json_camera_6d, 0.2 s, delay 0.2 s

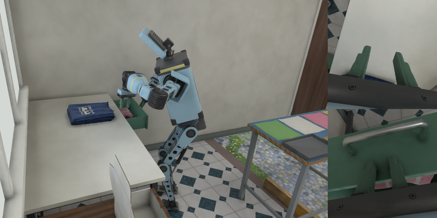R -223 -22 2535, -53 84 15, 41 40 -82, 24. L -259 -19 1733, -20 89 40, -76 11 -64, 41. Base. Camera 1769, 6 -91 -40
{"right": {"position": [-0.223, -0.022, 2.535], "rotation": [0.745, 0.373, 0.553, 0.409, 0.400, -0.821], "gripper": 0.024}, "left": {"position": [-0.259, -0.019, 1.733], "rotation": [0.618, 0.433, -0.656, -0.760, 0.114, -0.640], "gripper": 0.041}, "base": [0.000, 0.000, 0.000]}

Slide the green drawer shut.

{"right": {"position": [-0.265, -0.017, 2.517], "rotation": [0.701, 0.436, 0.565, 0.408, 0.406, -0.818], "gripper": 0.024}, "left": {"position": [-0.260, -0.018, 1.733], "rotation": [0.618, 0.432, -0.657, -0.760, 0.115, -0.639], "gripper": 0.041}, "base": [0.000, 0.000, 0.000]}
